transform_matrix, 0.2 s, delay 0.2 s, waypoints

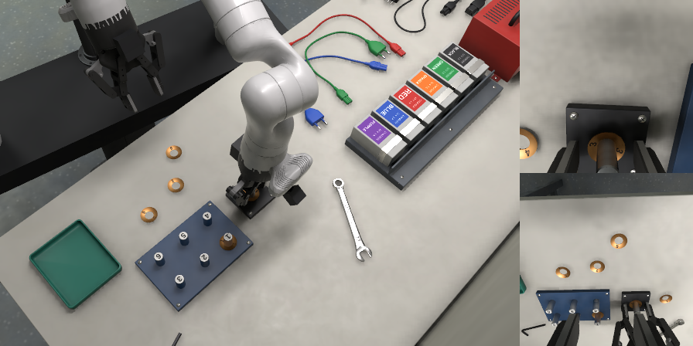R 350 -20 198, 41 7 -91, -18 98 0, 46. L 534 90 38, -9 -5 -99, 27 -96 3, 46. Camera 901 -167 903, -39 29 -87, 54 84 4
right matrix: -0.893 -0.176 0.413 0.350 -0.160 0.984 0.073 -0.020 -0.420 -0.001 -0.908 0.198; gripper: 0.046
left matrix: 0.960 0.267 -0.089 0.534 0.263 -0.963 -0.055 0.090 -0.100 0.029 -0.995 0.038; gripper: 0.046

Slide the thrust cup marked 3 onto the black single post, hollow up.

right matrix: -0.889 -0.180 0.422 0.350 -0.163 0.984 0.076 -0.019 -0.429 -0.002 -0.903 0.198
left matrix: 0.958 0.267 -0.101 0.527 0.263 -0.963 -0.054 0.089 -0.111 0.025 -0.993 0.098
